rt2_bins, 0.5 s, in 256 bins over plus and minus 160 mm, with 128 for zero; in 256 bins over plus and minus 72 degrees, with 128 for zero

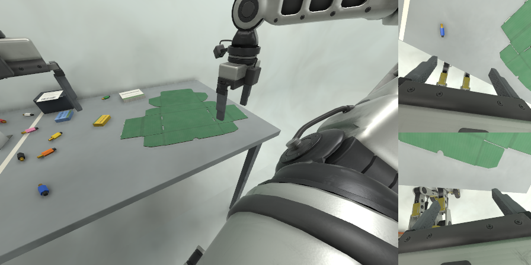R 272 -378 153, 0 0 -100, 0 -100 0, 110. L 478 -2 204, 0 0 -100, 0 -100 0, 110. Base. Head -46 39. Camera 100 -61 338, 55 -56 -63, -71 -70 0

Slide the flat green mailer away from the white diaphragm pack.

0 128 128 128 128 128 128 0 128 128 128 128 128 128 0 141 128 122 128 128
